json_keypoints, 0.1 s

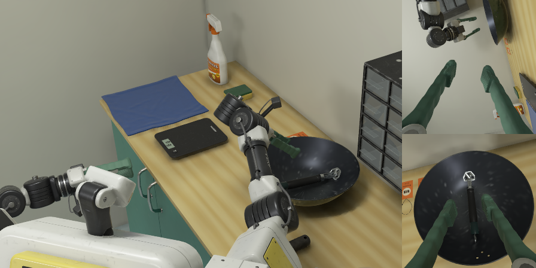R 860 -219 180, 46 -54 -70, -76 -65 0, 45. L 618 192 203, 58 -81 6, 44 25 -86, 45. Camera -717 -576 1310, 77 31 -55, 33 -94 -7
{"right": {"points": [804.7, -154.3, 264.5, 884.4, -198.0, 179.8, 835.4, -240.1, 180.0]}, "left": {"points": [548.8, 290.0, 195.4, 632.4, 200.3, 174.4, 603.6, 184.2, 231.0]}}

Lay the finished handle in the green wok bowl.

{"right": {"points": [803.7, -151.4, 272.4, 883.0, -195.7, 187.7, 833.8, -237.6, 188.1]}, "left": {"points": [548.7, 290.0, 195.4, 632.3, 200.3, 174.3, 603.6, 184.2, 230.9]}}
